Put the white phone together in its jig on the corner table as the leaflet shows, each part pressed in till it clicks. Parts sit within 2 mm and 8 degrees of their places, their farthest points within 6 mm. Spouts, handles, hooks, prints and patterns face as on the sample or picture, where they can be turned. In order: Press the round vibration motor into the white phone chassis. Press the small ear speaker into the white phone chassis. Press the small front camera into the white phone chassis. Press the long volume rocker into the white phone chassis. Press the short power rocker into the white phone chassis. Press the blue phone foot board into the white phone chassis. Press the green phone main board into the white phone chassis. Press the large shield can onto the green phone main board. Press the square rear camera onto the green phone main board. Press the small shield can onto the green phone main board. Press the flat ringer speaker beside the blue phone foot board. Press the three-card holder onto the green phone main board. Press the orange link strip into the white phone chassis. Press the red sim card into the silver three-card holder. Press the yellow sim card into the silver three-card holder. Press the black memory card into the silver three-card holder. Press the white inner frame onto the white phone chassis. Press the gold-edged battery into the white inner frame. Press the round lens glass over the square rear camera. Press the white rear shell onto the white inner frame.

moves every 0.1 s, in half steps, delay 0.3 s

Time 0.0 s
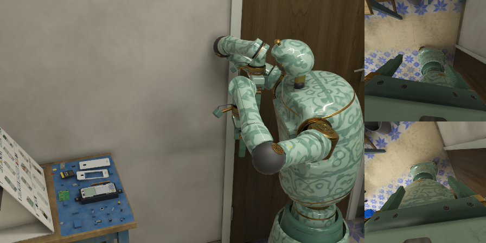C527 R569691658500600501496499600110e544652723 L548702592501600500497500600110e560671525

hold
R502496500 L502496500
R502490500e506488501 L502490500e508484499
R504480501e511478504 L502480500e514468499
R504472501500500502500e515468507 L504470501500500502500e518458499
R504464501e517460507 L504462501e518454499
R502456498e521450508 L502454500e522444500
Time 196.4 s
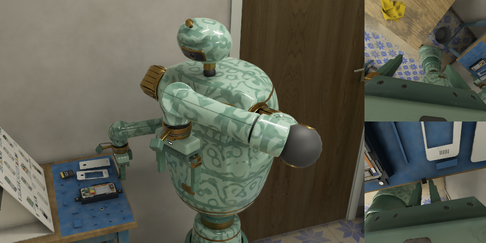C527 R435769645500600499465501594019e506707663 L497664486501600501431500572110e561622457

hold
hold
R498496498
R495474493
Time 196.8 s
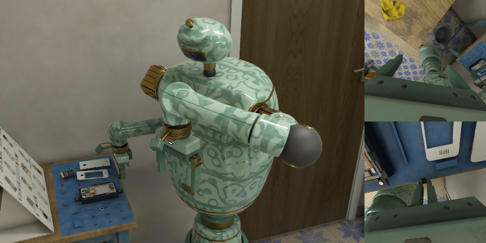C527 R435769646500600499465501594010e506707663 L497664486501600501431500572110e561622457

R489452482500502502500
R478446453e466506510
R466452427e438520503
R457466411500502500500e416530495
R456482407e409532486
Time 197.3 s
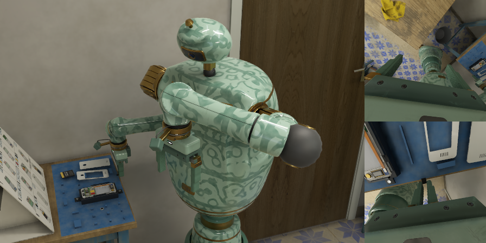C527 R433763643499600499466500594010e504706665 L497664486501600501431500572110e561622457

R460494416e417530477
R468500429498502500500e434524474
R478506451e459518477
R488512474e481514480
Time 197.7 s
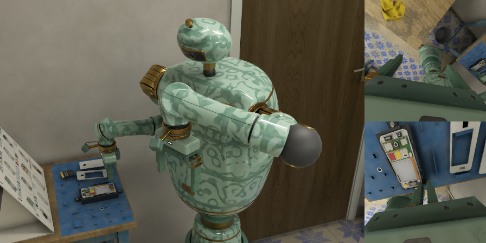C527 R425757625499600500467500594010e489712664 L496664486501600501431500572110e561622457

R496508489500500500500e494508489
R499504496
R500500500
hold
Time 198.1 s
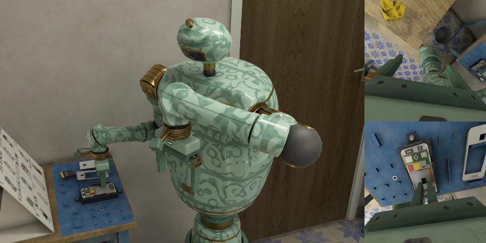C527 R421758616499600499468500595010e479716659 L496664486501600501431500572110e561622457

hold
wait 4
R484502499499500504500
R468504498497500508500
R460504497496502509500
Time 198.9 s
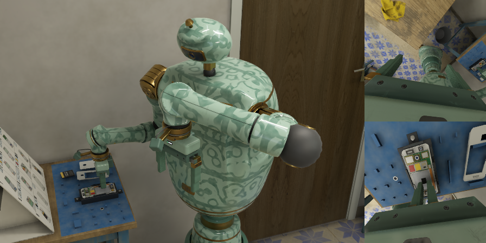C527 R421758616499600500468500595010e479716659 L496664486501600501431500572110e561622457

R462504497498502510500
R474506499499500506500
R490508500
hold
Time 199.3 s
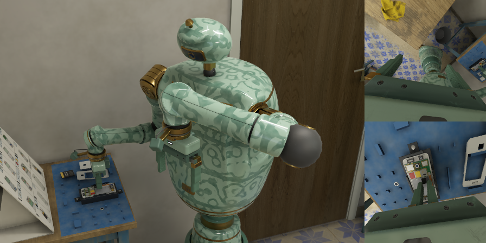C527 R415759615495600498468500595010e477717657 L496664486501600501431500572110e561622457

R502502500500500502505
hold
hold
hold
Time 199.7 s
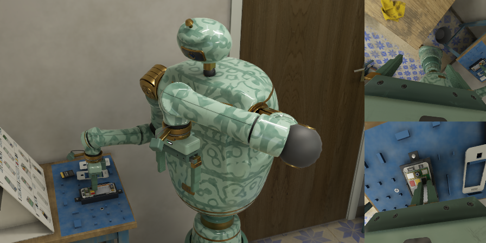C527 R412761615493600498468500595010e476718656 L496664486501600501431500572110e561622457

R500498500
R500492500
R500486500500500498500
R496490497501500492500
R491496494504500487500
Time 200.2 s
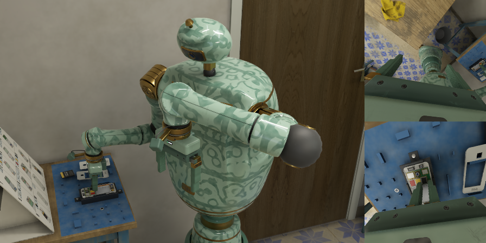C527 R412760615492600497468500595015e477718657 L496664486501600501431500572110e561622457

R492500497504500489500e469502490
Re489502494
hold
R500498500500500500484
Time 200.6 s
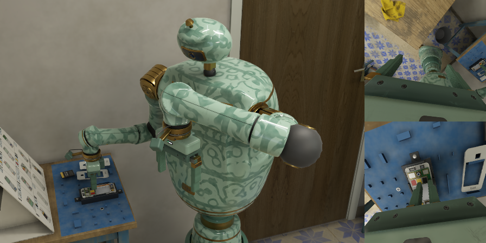C527 R411759615497600499468500595015e472717657 L497664486501600501431500572110e561622457

hold
R500500500
hold
R502502500
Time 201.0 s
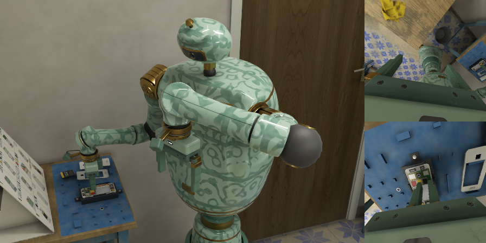C527 R411759615499600500468500595004e470718656 L497664486501600501431500572110e561622457

R500510500
R500520500
R500526500
R500532500
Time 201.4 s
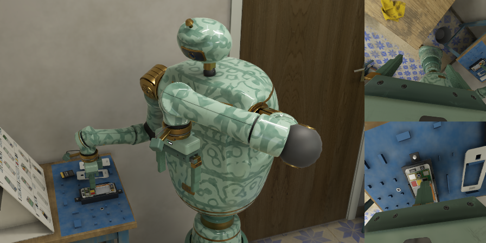C527 R411759615499600500468500595000e470718656 L497664486501600501431500572110e561622457

R502534500
R502532500
R502518500
R502506500e503504496
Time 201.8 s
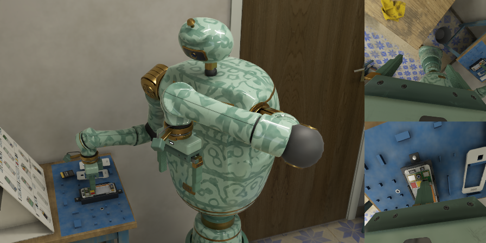C527 R410761615498600500468500595000e471718655 L497664486501600501431500572110e561621457

R502504500
hold
hold
hold
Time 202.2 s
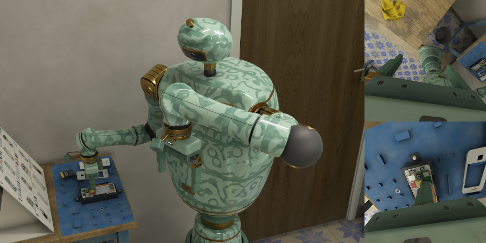C527 R410760615499600500468500595000e471718655 L497664486501600501431500572110e561622457

R494482499
R489462496
R485458495
R489470496
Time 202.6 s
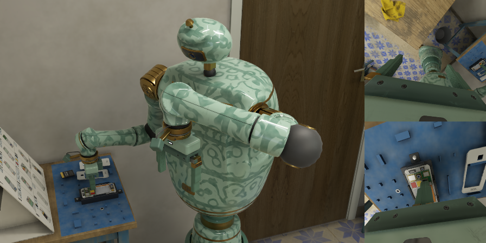C527 R410760615499600500468500595000e471718655 L497664486501600501431500572110e561622457

R494484499
R498494500
hold
hold
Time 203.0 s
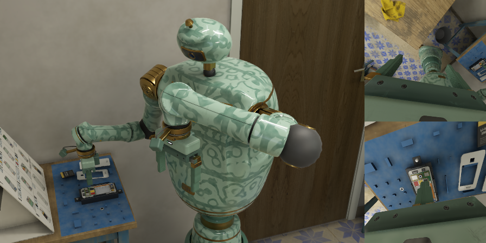C527 R408753614499600500468500595000e465716658 L496664486501600501431500572110e561622457

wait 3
R504516503500510500500e519512485
R507532505500518500500e533520475
R508534503500514500500
R504526501
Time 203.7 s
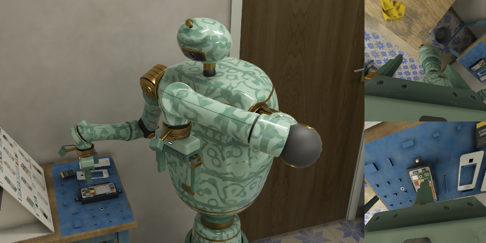C527 R408753614499600500468500595000e464715658 L496664486501600501431500572110e561622457

R500516500
R500510500
R500508500
R500508500
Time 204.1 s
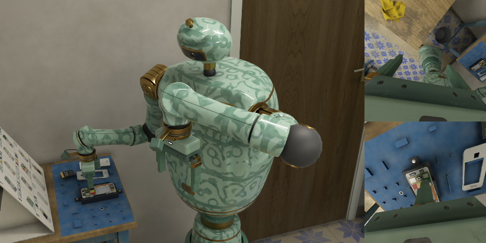C527 R409759614499600500477500597000e469719654 L497664486501600501431500572110e561621457

R500506500500496500500
R500506500500490500500
R500506500500488500500
R502506500500488500500
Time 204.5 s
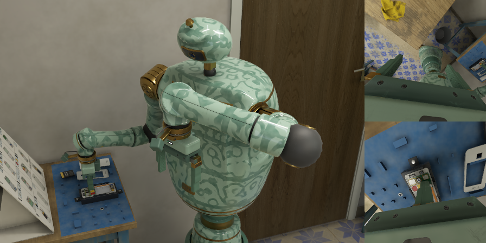C527 R408760614499600500477500597000e469719653 L497664486501600501431500572110e561621457

hold
hold
R502504500
R500500500
